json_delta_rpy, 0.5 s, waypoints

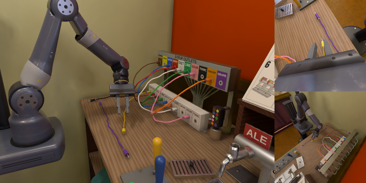R 428 -72 976, -16 -59 -79, -97 25 1, 26. Base. Camera 164 -813 1335, 38 86 -32, 91 -41 0

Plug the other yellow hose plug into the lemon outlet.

{"arm": {"position": {"x": -2.6, "y": -2.4, "z": -31.6}, "rotation": {"roll": 0.1, "pitch": 0.0, "yaw": -2.9}}, "base": {"forward": -0.1, "left": 0.0, "turn_left": 0.0}}
